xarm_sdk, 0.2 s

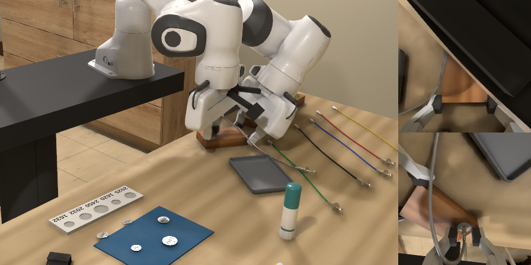R 643 31 37, 0 0 -100, 25 -97 0, 21. L 673 115 18, -27 -46 -85, -87 50 0, 60. Camera 1353 -901 560, -57 71 -41, 76 65 7
right.set_servo_cartesian([642.9, 31.5, 37.0, 179.9, 0.2, 14.2])
right.set_gripper_position(225)
left.set_servo_cartesian([673.0, 114.6, 18.4, 179.9, -32.1, -120.0])
left.set_gripper_position(635)

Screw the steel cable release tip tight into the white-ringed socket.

right.set_servo_cartesian([643.0, 31.4, 36.9, 179.9, 0.3, 14.3])
right.set_gripper_position(321)
left.set_servo_cartesian([673.1, 114.8, 18.4, 179.8, -32.0, -120.0])
left.set_gripper_position(593)
